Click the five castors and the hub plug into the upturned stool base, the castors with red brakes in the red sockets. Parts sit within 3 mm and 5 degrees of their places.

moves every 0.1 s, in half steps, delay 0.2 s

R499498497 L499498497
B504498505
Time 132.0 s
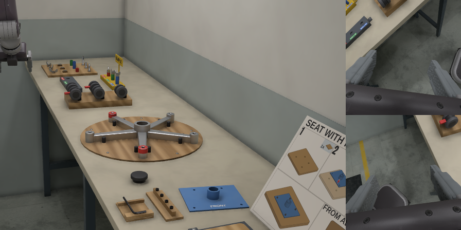C518 R357610706487573567598498521094e354500661 L303617786568573505462540417094e260512756

B515493517
B529486532
B540481545
B547478553
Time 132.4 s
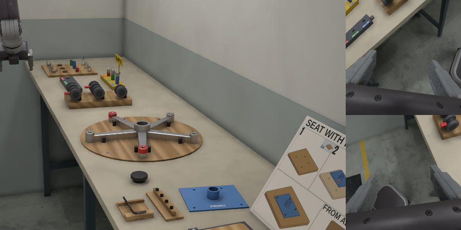C518 R359609712484573566596497526094e360499667 L301617789568573509467541415094e261512757

B549478554
B546479551
B537483542
B526489529
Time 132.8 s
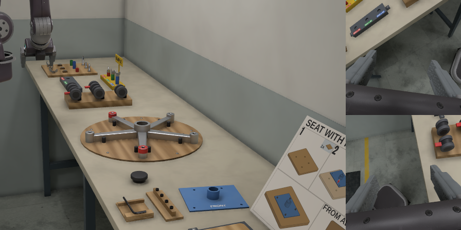C518 R374610739472574562590499543094e378499691 L303618805565574520482540410094e266512764

R492496493 B511495512
hold
hold
hold
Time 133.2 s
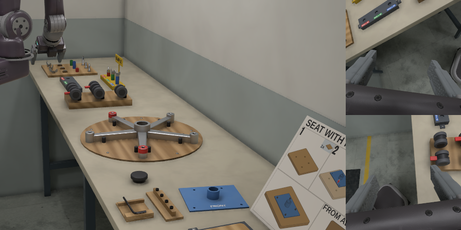C518 R375610745470573561589498546094e383499699 L301617807564574522485540410094e267511766

hold
hold
hold
hold
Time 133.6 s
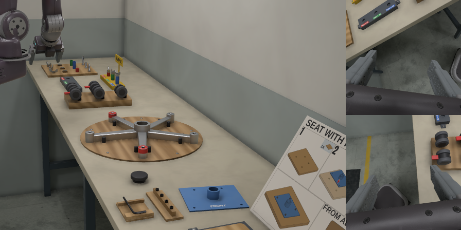C518 R374610744470574561589498546094e383500699 L301618807564574522485540410094e268512766

hold
R499500502500492500476
R500502511498482499500
R500504515495476502500
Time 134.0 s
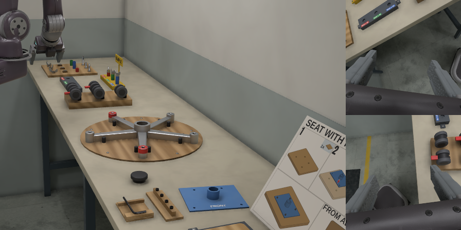C518 R374610745468573560588498548080e384500700 L301617807564573522485540410094e268512766

R498504514489472506500
R498504510484472508500
R499506508479472509500
R500506504476472505500
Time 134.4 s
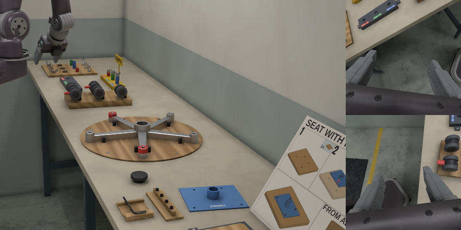C518 R374611748455576546576506565070e388500707 L301617807564573522485540410094e268512766

R501506503475474503500
R501506503473476498500
R501506503473476493500
R504506502474476489500
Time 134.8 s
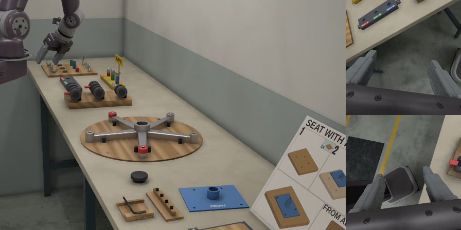C518 R375613750447583517560523577070e389502715 L301617807564573522485540410094e268512766

R506508502475478488500
R507508503477478482500
R509508506480478479500
R510510508484478476500
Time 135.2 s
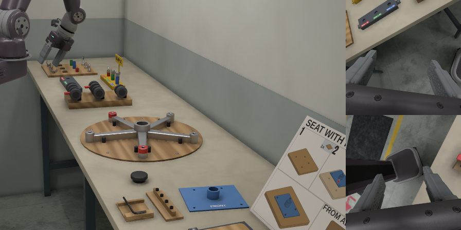C518 R376615751456589492549531581070e386504722 L301617807564573522485540410094e268512766

R510510508490478472500
R511510511497480471500
R512510513503480471500
R513512516509478473500
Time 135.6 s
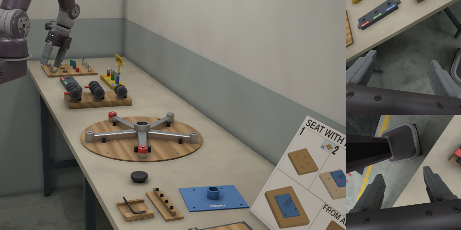C518 R378617754477595481542527586070e380505727 L301617807564573522485540410094e268512766

R512512518516478476500
R509514521523478481500
R508514523526478485500
R508512523527480487500
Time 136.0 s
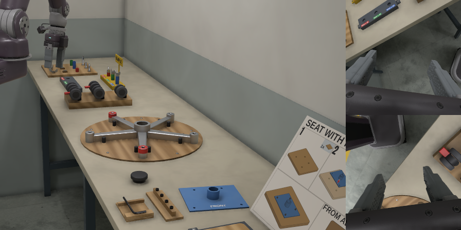C518 R380620759494599490532512594070e374505728 L301617807564573522485540410094e268512766

R508512523530480490500
R506510522530480490500
R507510520530482490500
R504510521532482491500
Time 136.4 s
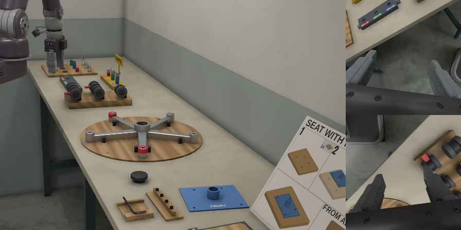C518 R382623764503599511517489598070e373504727 L301617807564573522485540410094e268512766

R504510521532482491500
R504510521531484487500
R506510522529486482500
R510510519521488476500
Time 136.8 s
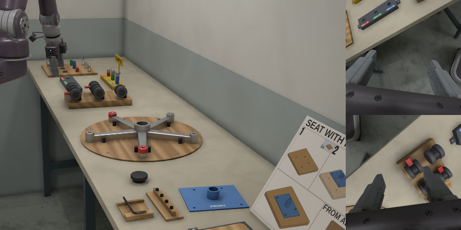C518 R382626770508594534502465594070e373506727 L301617807564573522485540410094e268512766

R510512517512490470500
R512512513503492467500
R511512511495496464500
R510510508488498467500
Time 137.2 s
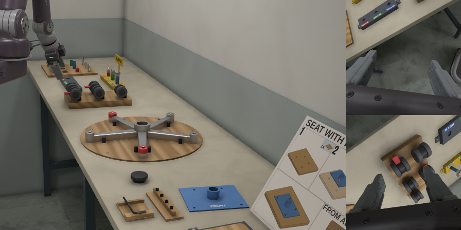C518 R385628774524586544486458590070e369511732 L301617807564573522485540410094e268512766

R509510506480498470500
R509512506473498476500
R507514505471498482500
R507516505471496486500
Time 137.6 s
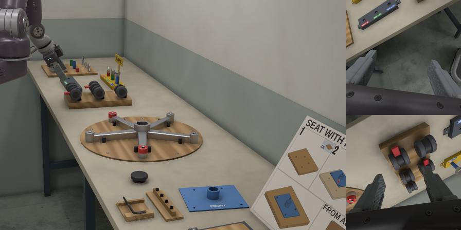C518 R387631776544585530476479595070e362515739 L301617807564573522485540410094e268512766

R506516507473494491500
R503514508481490494500
R501514507488490497500
R501508503494494500500
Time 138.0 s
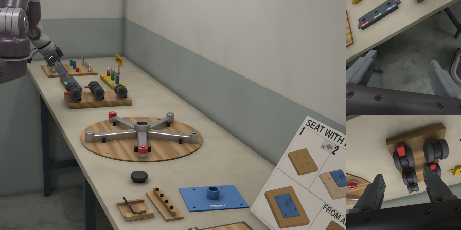C518 R388635778549586517470498595070e360520744 L301617807564573522485540410094e268512766

hold
hold
hold
hold
R502498496
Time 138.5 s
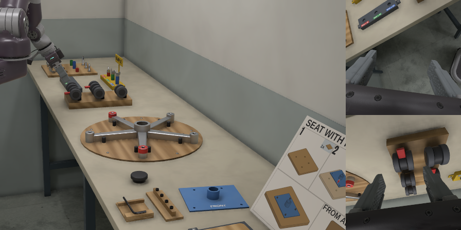C518 R388636779548586516468500595070e360521745 L301617807564573522485540410094e268512766

R502496496
hold
R502498496
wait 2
R512512503
R523526507
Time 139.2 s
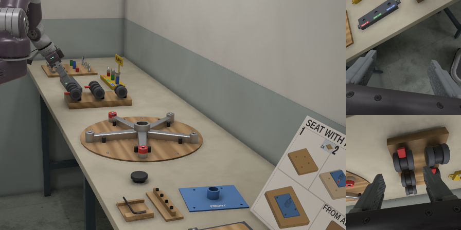C518 R388636778548586516468500595070e360521745 L301617807564573522485540410094e268512766

R527534507
R527536507500498500500
R526536506
R524536505
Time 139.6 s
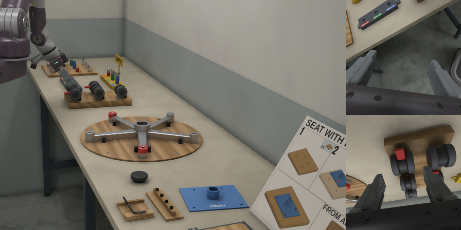C518 R394644781548586516468500595070e364528748 L301617807564573522485540410094e268512766

R524536505
R524538505
R522534505
R518528503
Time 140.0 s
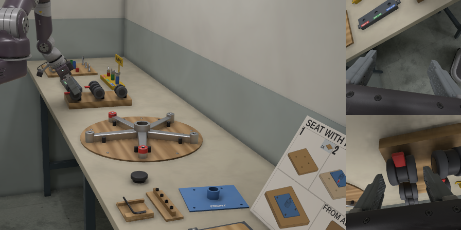C518 R399653782548586516468501595070e368536752 L301617807564573522485540410094e268512766

R508516501
hold
hold
hold
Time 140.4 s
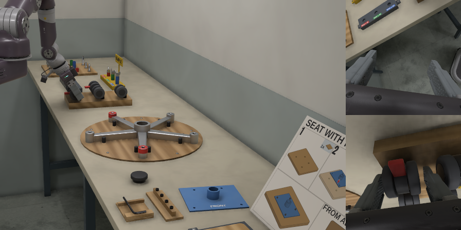C518 R401656783548586516468500595070e370540753 L301617807564573522485540410094e268512766

hold
R502498496500500500460
R502498496500500500460
R501498498500500500460
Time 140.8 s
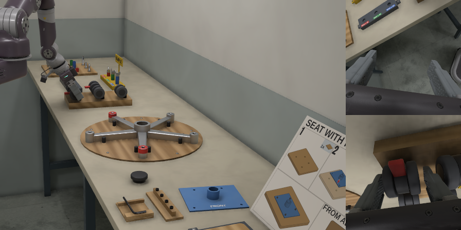C518 R401656783548586516468500595051e370540753 L301617807564573522485540410094e268512766

R501498498500500500490
R501498498500500500490
R501498498500500500490
hold
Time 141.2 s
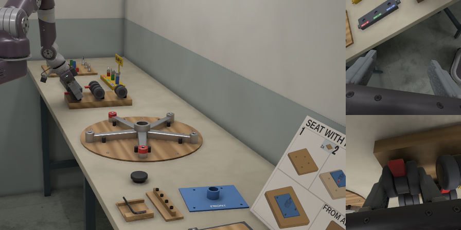C518 R401656783548586516468501595051e370540753 L301617807564573522485540410094e268512766

hold
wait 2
R502476496
R503450493
R515436474502506501500
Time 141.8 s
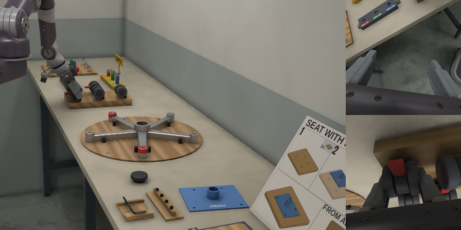C518 R401654783548586516467501595051e370538752 L301618807564573522485540410094e268512766

R530434447500510500500
R543446425500512500500
R552460409500516500500
R555472401498518499500
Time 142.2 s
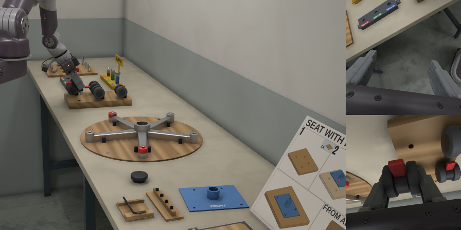C518 R408640771549586514474499597051e374524745 L301617807564573522485540410094e268512766

R557478398498520499500
R556482400498522499500
R554484399497524501500
R555486397499524502500
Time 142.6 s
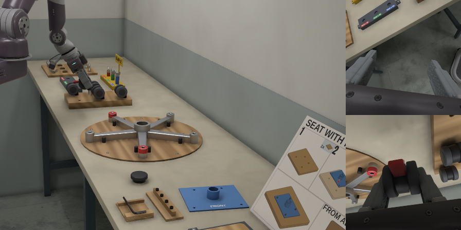C518 R419635752550586507487499599051e385517736 L301617807564573522485540410094e268512766

R555488395500524500500
R555490397500526500500
R556490400498526499500
R554492399498526499500
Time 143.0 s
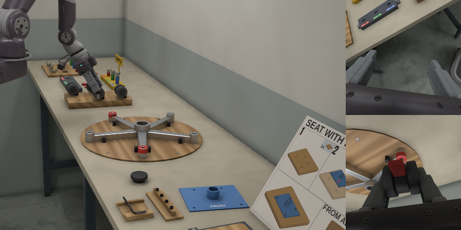C518 R431633730549587498505499600051e397514725 L301617807564573522485540410094e268512766

R554492399500526500500
R555494397500528500500
R554494399498526499500
R553496401497526501500
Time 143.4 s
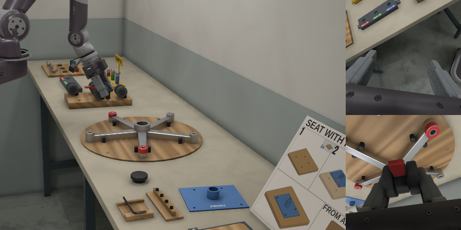C518 R444631705547587488527499596051e409512710 L301617807564573522485540410094e268512766

R553498401499526502500
R554500399500524500500
R553500401498522499500
R554502399498522499500
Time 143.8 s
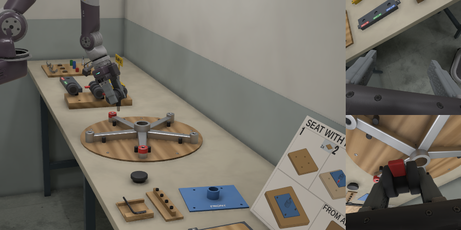C518 R456631684543588479544500590051e417512694 L301617807564573522485540410094e268512766

R553504401500522500500
R553510401500520500500
R552514403498518499500
R546520413498516499500
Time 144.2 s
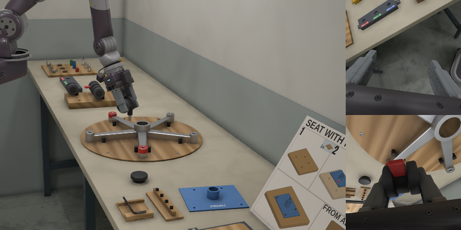C518 R468633662539588473557500582051e424516679 L301617807564573522485540410094e268512766

R538526427498512499500
R527528449498508499500
R514528471500506500500
R505516489
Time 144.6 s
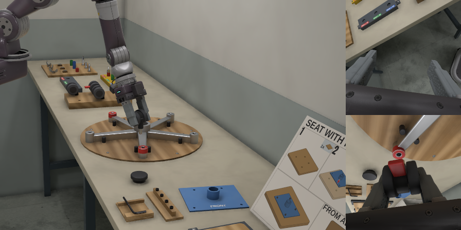C518 R476640648536588469564501577051e429523670 L301617807564573522485540410094e268512766

R501504498
hold
hold
hold
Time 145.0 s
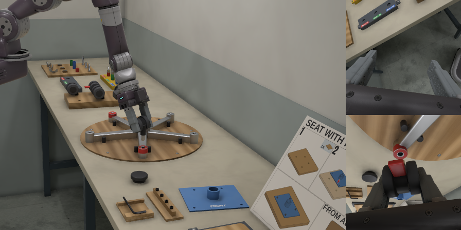C518 R476641647536588469564501576051e431526669 L301617807564574522485540410094e268512766

hold
R496498500
R493498501
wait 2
R498496499
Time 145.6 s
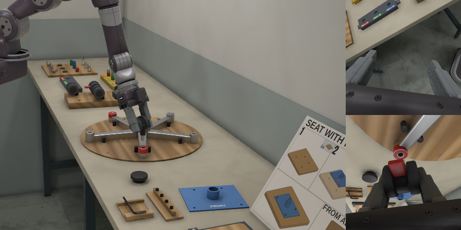C518 R476641648536588469564501576051e431526669 L301617807564574522485540410094e268512766

hold
R498500499
R499504497
R499508497499500497500
R499510497
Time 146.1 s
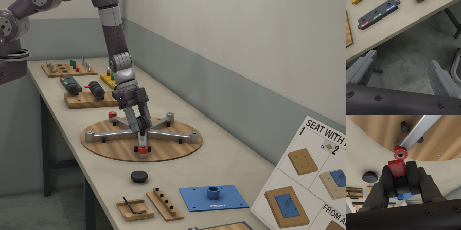C518 R476642647536588469564501576051e431526669 L301617807564574522485540410094e268512766

R499508497
R500508496
R499508497
R498508499
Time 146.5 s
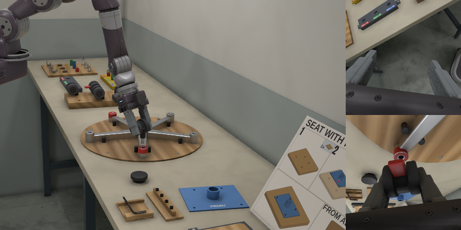C518 R476645647537588469564500576051e432529668 L301617807564574522485540410094e268512766

R498508499
R496508498
R496508498
R498508499
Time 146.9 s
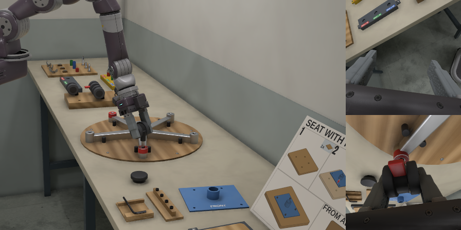C518 R476647647537588468564500576051e433531668 L301617807564574522485540410094e268512766

R497510501
R497510501
R497510501
R497508501
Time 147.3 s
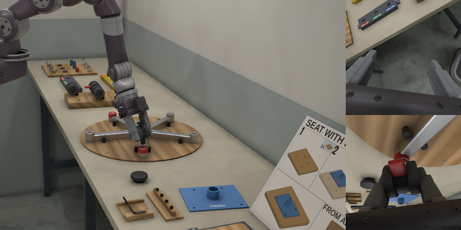C518 R476649647537587468564501576051e434533668 L301617807564574522485540410094e268512766

R498508499
R498510499
R496512500
R495514502
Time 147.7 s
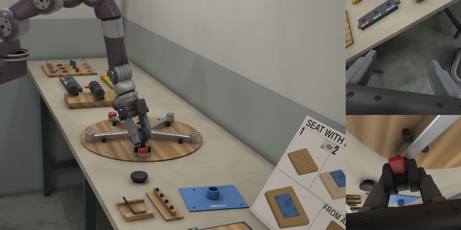C518 R477651647537587468565500576051e434535668 L301617807564573522485540410094e268512766

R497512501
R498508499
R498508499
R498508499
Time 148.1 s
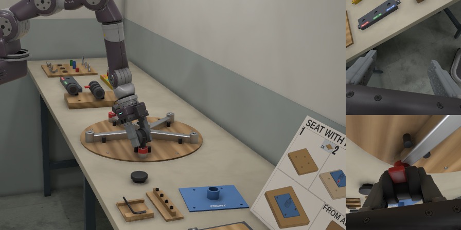C518 R476655647537588469564500577051e435538668 L301617807564573522485540410094e268512766

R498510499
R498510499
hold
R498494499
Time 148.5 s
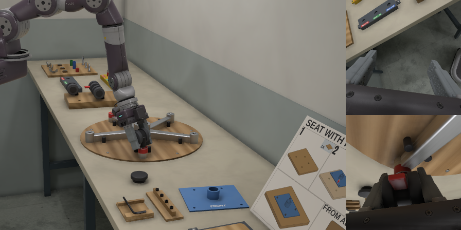C518 R476657647537588469564500576051e436540668 L301617807564574522485540410094e268512766

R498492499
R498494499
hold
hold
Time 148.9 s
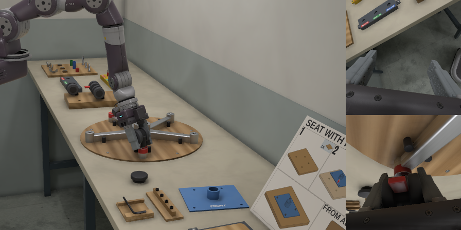C518 R476656647537588469564500576051e436539668 L301617807564574522485540410094e268512766

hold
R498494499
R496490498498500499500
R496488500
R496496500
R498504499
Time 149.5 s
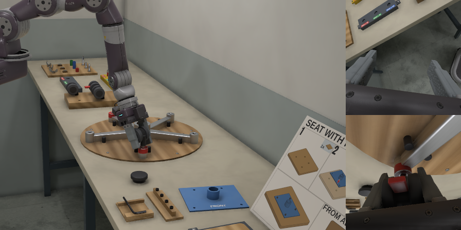C518 R476655647537587468564501577051e435538668 L301617807564574522485540410094e268512766

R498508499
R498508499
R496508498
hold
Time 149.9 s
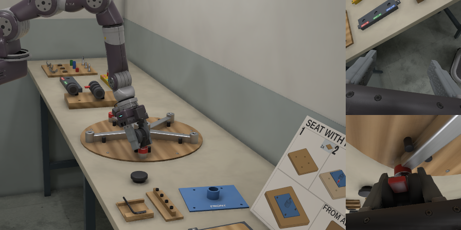C518 R476657647537587468564501576051e436540668 L301617807564574522485540410094e268512766

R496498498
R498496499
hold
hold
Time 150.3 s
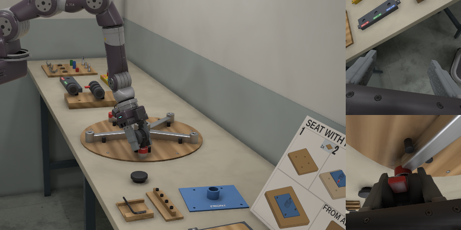C518 R476657647537587468564501576051e436540668 L301617807564574522485540410094e268512766

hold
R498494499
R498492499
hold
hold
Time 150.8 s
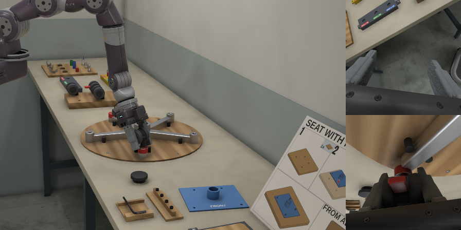C518 R476656647537587468564501577051e436539668 L301617807564574522485540410094e268512766

hold
R498498499500500500510
hold
hold
hold
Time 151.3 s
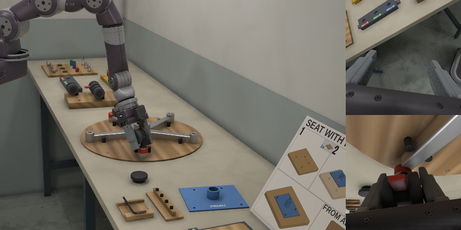C518 R476656647537587468564501577061e436539668 L301617807564574522485540410094e268512766

R498492499
R498482499
R496476500
R496474500
R498478499
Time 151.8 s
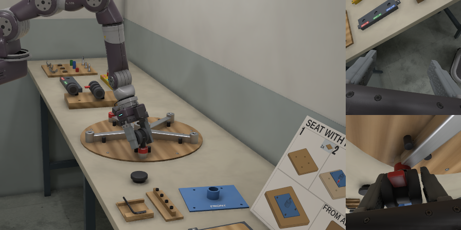C518 R476653647537587468564501576061e435537668 L301617807564574522485540410094e268512766

hold
hold
hold
R498498499500500500460
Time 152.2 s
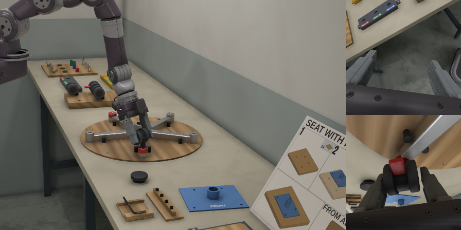C518 R476651647537587468564501577061e434534668 L301617807564573522485540410094e268512766

R498498499500500500460
R498498499500500500460
R498498499500500500490
R498498499500500500490
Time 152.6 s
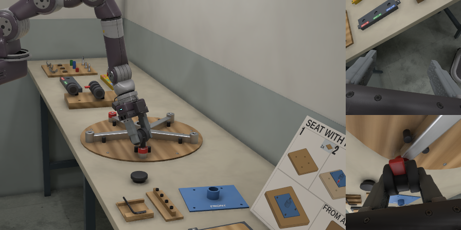C518 R476651647537587468564501576051e434534668 L301617807564574522485540410094e268512766

R498498499500500500490
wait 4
R498500499
R498504499
R498510499
R498514499
R498520499
R498524499
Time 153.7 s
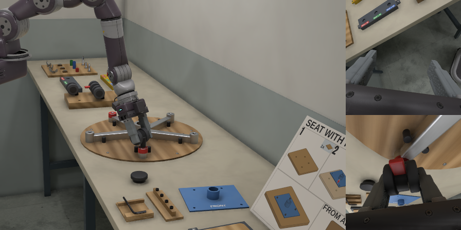C518 R476651647537587468564501576051e434535668 L301617807564573522485540410094e268512766

R498528499
R498532499
R498538499
R505504498500500500500
